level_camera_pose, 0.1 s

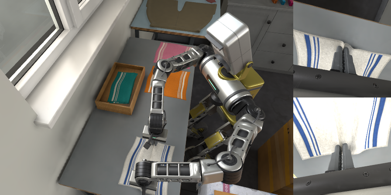R 38 913 429, 0 100 0, -97 0 23, 4. L -11 915 221, 0 100 0, -97 0 23, 2. Base. Camera 931, 0 78 62, 100 0 0
R510728357500600500403500523004 L497729305500600500403500523002 B500500500

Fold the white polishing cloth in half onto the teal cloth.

R510723357499600500403499523000 L497724305500600499403500523000
